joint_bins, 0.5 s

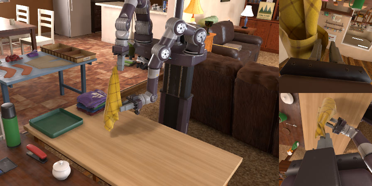R joints -22 30 23 71 0 51 94, 514 -5 1258, 7 3 -100, -95 -31 -8, 3. L joints -25 69 67 41 9 -84 0, 530 9 1034, 96 -27 -7, 27 96 0, 26. Torso joints 977. Base. Camera 1546 858 1711, -75 -53 -40, -60 80 5

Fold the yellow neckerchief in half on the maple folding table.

128 128 128 128 128 128 128 9 128 128 128 128 128 128 128 31 128 128 128 128
